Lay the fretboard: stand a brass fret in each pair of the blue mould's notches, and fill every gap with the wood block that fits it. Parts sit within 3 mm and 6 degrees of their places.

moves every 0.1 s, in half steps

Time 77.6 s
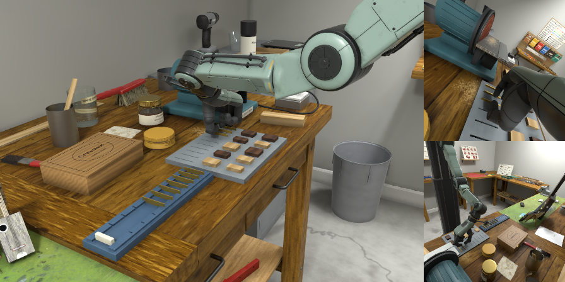C524 R504608510499599516564488576003t522541629i524572631m508553589r487548579e552538419

R499508498
hold
hold
R498500501
hold
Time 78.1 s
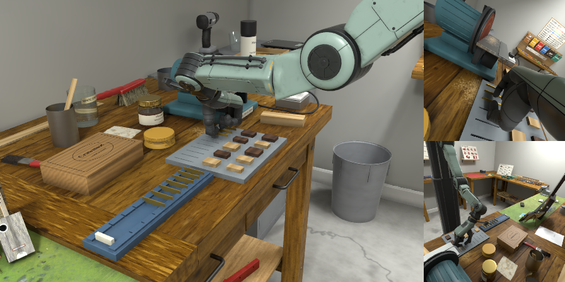C524 R503609509499599517564488576003t522541629i524572631m508553589r487548579e551537419

hold
hold
R500508500
R501516502
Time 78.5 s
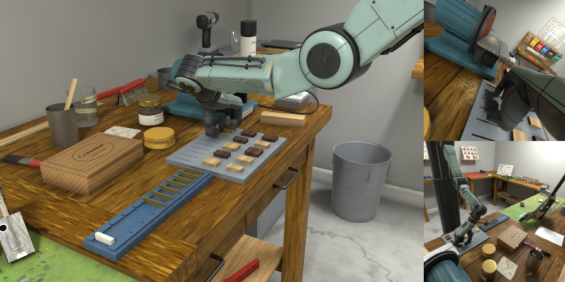C524 R503610510499599517564488576003t522541629i524572631m508553589r487548579e551537419

R501518502
R500514500
R500510500
Rt500501500i500498500
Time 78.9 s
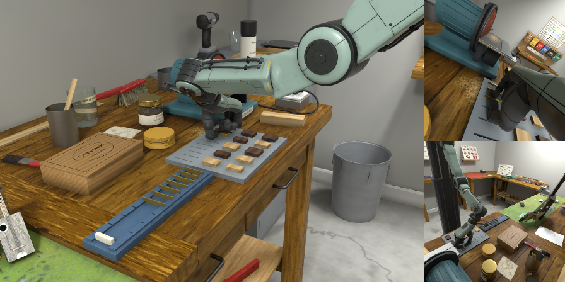C524 R503612510499599517564488576002t522541628i524572630m508553589r487548579e550536420

R503508501500500500500t500504500i500495500
hold
R504508502t500503501i501496501
R504508502t500503501i501496501
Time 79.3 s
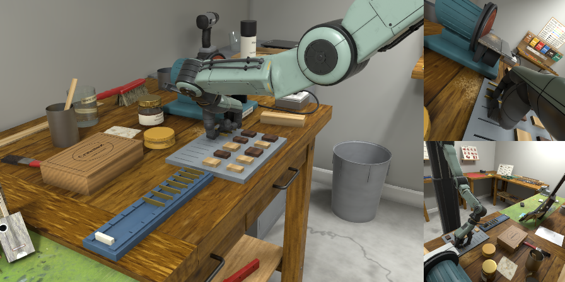C524 R503612510498598518564487576000t522545628i525567630m508553589r487548579e550536420

Ri501496501
Rt500503500i500497500
Rt500501499i500498499
Rt501505497i501495496m500500497r500500498
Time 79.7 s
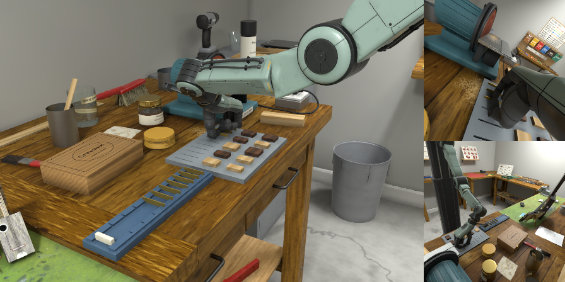C524 R503612511499598518564487576000t522547628i525564631m508553589r487548579e550535420

R502508499t501508495i501491494m500500496r500500496
R502506499t501509495m500500496
R502500499t502510495i502490495m500500496r500500496
R502492499m500500496r500500497
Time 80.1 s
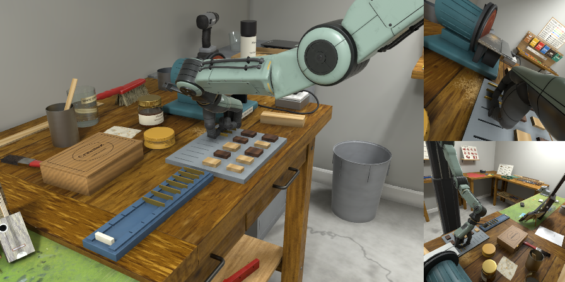C524 R503612511499598517564487576000t522547628i525563630m508553584r487548575e550536420

R503484498m500500496r500500497
R502478496m500500496r500501497
R499470491
R493464479m500500497r500501497
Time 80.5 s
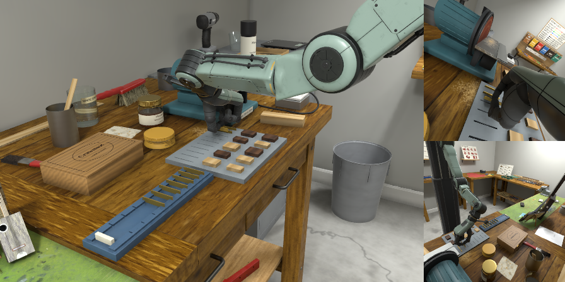C524 R504606509498599517564488576000t522547629i525563631m508553579r487549571e552538418

R478476450m500501497r500501497
R465490423
R462498406
R460498403t502511494m500500499r500502499
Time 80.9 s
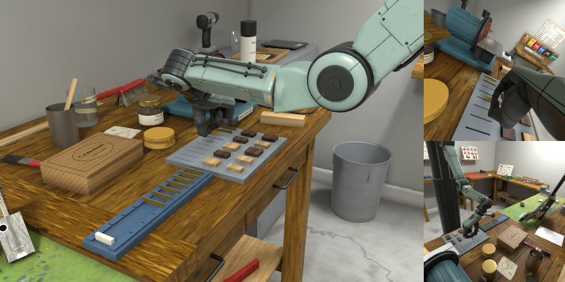C524 R497603494498598517564488576000t522547629i525563631m508554576r487550568e552543409

R459502401
R458502402
R458502402
R457500400
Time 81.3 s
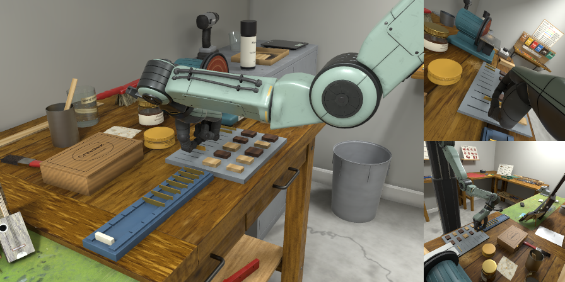C524 R488603473498598518564487576000t522547629i525563631m508554576r487552567e550546399

R458502399
R459502401
R459502401
R459500401
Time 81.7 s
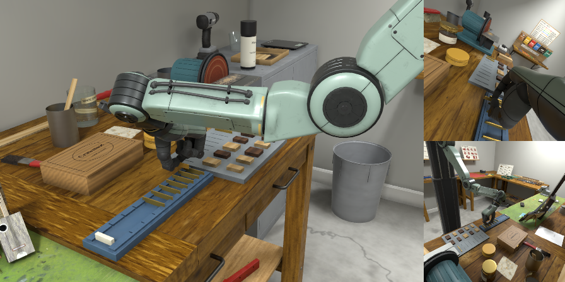C524 R479604451498598518564487576000t522547629i525563631m508554576r487552567e546545390

R458500402
R458500402
R459500401
R461500405
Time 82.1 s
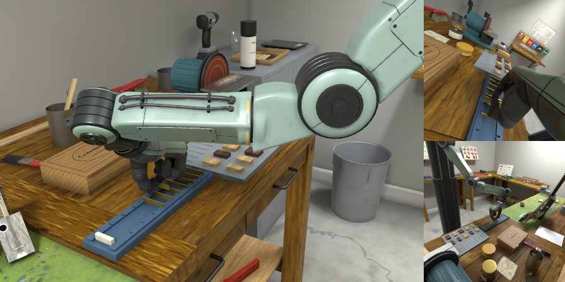C524 R469604426499598518564487576000t522547629i525563631m508554576r487552567e540542381

R466504420
R475508440
R486514467
R495520487
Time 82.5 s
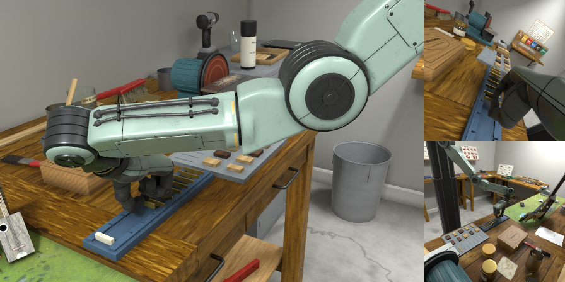C524 R465606415499598518564487576000t522547629i525563631m508554576r487552567e533536375

R499516498
R500508500
R500502500
R500502500500498500500
